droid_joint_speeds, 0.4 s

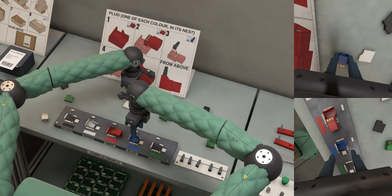R joints 110 30 -98 108 106 -87 -6, 695 -1 88, 0 0 -100, 99 -13 0, 44. L joints 96 28 -91 77 94 -92 -47, 933 118 18, 0 0 -100, -99 10 0, 26. Torso joints 463. Base. Camera -426 -402 1532, 65 21 -73, 36 -93 5

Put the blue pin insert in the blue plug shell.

[0.14, 0.40, -0.10, 0.15, 0.04, -0.03, 0.78, 0.81, 0.06, 0.00, 0.04, 0.02, 0.04, -0.07, 0.04, 0.88, 0.000, 0.000, 0.000, 0.000]
